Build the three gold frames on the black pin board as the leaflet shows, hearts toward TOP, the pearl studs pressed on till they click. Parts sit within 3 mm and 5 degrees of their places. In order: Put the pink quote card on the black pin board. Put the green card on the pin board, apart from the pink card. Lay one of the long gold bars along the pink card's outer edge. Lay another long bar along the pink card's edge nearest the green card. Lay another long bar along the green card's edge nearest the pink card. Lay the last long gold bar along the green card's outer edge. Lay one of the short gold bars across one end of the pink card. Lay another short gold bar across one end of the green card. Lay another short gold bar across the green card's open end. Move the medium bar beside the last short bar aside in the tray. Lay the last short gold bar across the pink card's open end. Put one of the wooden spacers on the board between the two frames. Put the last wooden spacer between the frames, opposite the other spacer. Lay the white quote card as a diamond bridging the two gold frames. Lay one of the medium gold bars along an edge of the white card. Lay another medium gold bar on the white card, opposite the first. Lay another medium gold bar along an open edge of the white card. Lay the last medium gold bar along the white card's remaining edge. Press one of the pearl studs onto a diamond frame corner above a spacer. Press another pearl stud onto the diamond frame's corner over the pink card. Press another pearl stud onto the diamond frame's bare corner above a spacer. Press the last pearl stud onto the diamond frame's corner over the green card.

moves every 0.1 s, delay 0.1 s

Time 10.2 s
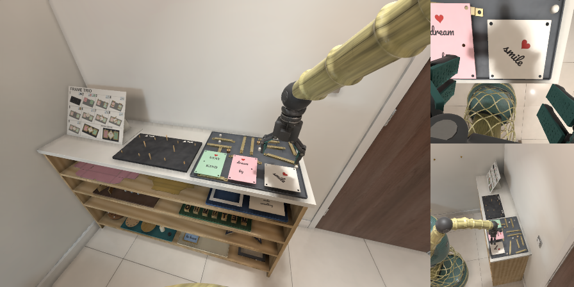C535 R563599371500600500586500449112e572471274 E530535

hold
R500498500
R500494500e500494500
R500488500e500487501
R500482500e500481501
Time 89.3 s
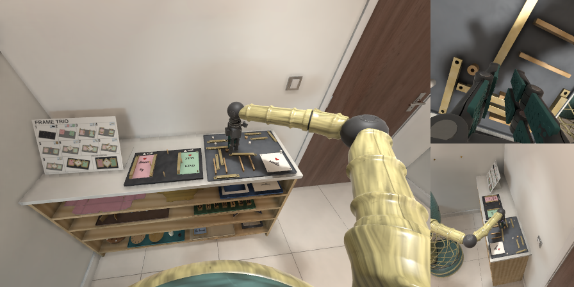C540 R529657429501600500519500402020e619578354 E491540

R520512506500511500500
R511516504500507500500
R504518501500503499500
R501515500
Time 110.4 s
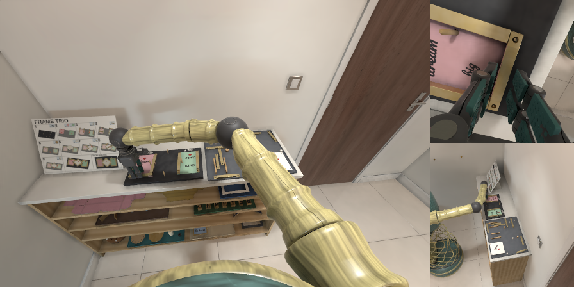C540 R401665389500600500511500401025e516585366 E491540

R511470505500502500500
R522481510500505500500
R532491514500507500500
R540498518500508499500
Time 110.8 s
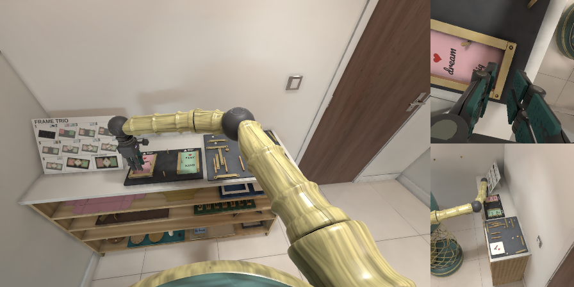C540 R404653390500600501509501400025e522577368 E491540

R545500520499509499500
R549501522499510500500e545502507
R551501522500510500500e546503506
R551501522500511500500
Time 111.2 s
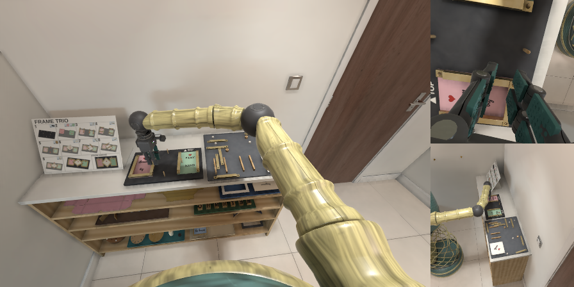C540 R425652399500600501494501400025e540576371 E491540

R550501522500511500500
R550501522500510499500
R550500522499510499500
R550500522499510500500
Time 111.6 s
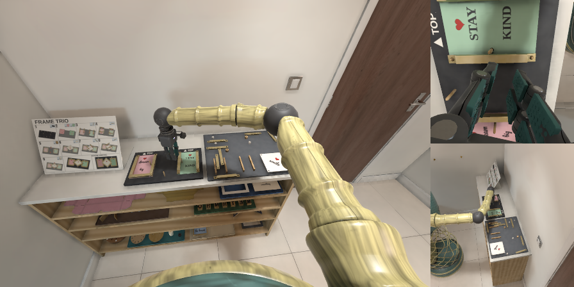C540 R445653408500600501480501402025e560576372 E491540

R550501522500510500500e539502496
R551501522500511499500e539502494
R550501522500511499500e534499494
R550501522500510499500e534500493
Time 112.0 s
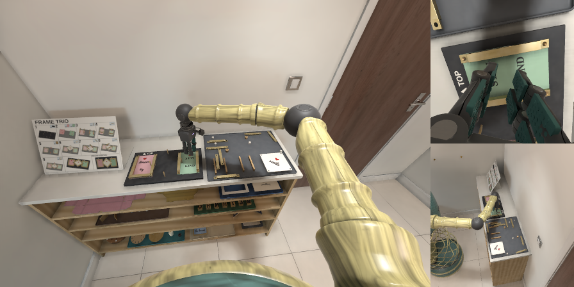C540 R467653417500600500465500406025e577576370 E491540

R549500522500510500500
R550500522500510500500
R550502522500510500500
R550500523500510500500
